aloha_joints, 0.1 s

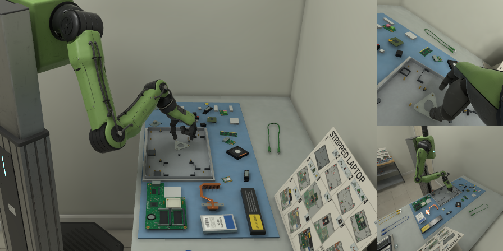R joints -18 32 126 -85 64, 368 -332 53, 2 4 -100, 69 -72 -2, 28, tips 15 17 125, 15 76 125, 6 44 74, -10 40 66. Torso joints 749. Base. Camera -769 -1373 978, 65 58 -49, 68 -73 4
[-0.317, 0.565, 2.202, -1.477, 1.121, 0.29, 0.015, 0.017, 0.125, 0.015, 0.076, 0.125, 0.006, 0.044, 0.074, -0.010, 0.040, 0.066, 0.749, 0.000, 0.000, 0.000]

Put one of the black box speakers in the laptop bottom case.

[-0.227, 0.594, 2.116, -1.561, 1.208, 0.21, 0.015, 0.022, 0.125, 0.015, 0.072, 0.125, 0.006, 0.044, 0.074, -0.010, 0.040, 0.066, 0.749, 0.000, 0.000, 0.000]
